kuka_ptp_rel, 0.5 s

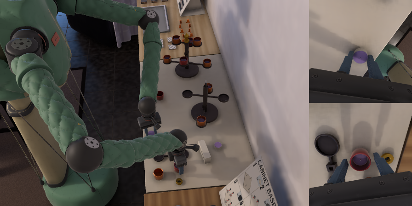R joints 82 63 -119 101 -104 55 31, 692 -460 28, 0 0 -100, 22 -97 0, 65. L joints 72 3 -111 95 -113 71 25, 570 -235 21, 0 0 -100, -97 -26 0, 36. Torso joints 848. Base. Camera 634 -1354 1397, -2 70 -72, 100 -6 -8

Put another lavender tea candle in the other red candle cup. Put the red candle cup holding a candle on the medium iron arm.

R: PTP_REL {A1 -0.10, A2 -0.07, A3 0.02, A4 -0.05, A5 -0.04, A6 0.02, A7 0.11}
R: GRIP(36.6)
L: PTP_REL {A1 0.28, A2 0.03, A3 0.20, A4 0.43, A5 0.19, A6 0.30, A7 0.22}
L: GRIP(0.0)
